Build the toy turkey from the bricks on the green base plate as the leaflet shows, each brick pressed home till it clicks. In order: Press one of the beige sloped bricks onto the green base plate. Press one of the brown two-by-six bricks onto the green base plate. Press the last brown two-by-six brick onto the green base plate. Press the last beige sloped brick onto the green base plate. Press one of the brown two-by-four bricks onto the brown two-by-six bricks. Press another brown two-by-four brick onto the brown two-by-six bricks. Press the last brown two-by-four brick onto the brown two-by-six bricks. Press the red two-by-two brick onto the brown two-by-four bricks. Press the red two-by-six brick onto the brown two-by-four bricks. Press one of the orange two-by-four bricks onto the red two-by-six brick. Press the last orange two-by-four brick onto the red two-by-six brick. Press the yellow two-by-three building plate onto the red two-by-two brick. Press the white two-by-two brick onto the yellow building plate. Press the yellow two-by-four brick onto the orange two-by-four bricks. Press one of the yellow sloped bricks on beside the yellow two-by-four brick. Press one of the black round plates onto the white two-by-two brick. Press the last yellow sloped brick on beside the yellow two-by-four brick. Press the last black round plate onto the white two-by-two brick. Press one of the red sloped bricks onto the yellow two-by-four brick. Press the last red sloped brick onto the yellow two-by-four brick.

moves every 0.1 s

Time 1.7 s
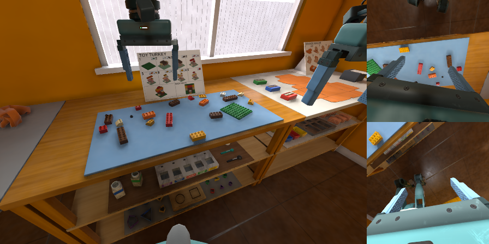C536 R575532309500600500600500503110e611490245 L476530339500600500400500497110e427488284 E498536

hold
B501499500
B504497499
B508493497
B511489495
B515485494
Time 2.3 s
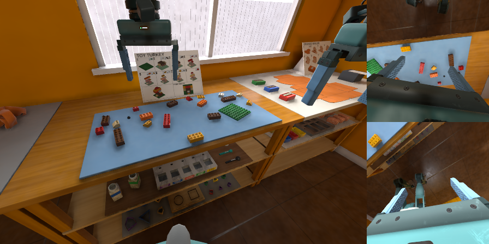C536 R575532309500600500600500503110e611490245 L476530339500600500400500497110e427488284 E498536

B519482493
B523479492
B525476490
B528474489
B531471488
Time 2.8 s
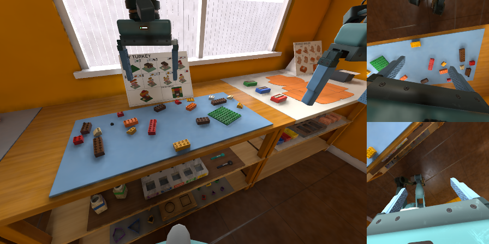C536 R575532309500600500600500503110e611490245 L476530339500600500400500497110e427488284 E498536

B533468487
B535466486
B538464486
B539463485
B540462485
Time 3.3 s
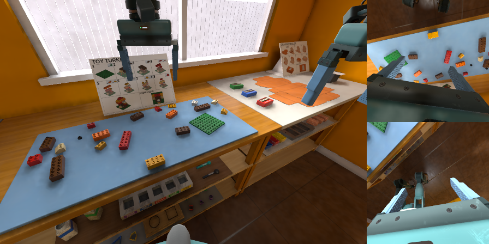C536 R575532309500600500600500503110e611490245 L476530339500600500400500497110e427488284 E498536

B541461484
B542460484
B542460484
B542460484
B541461484
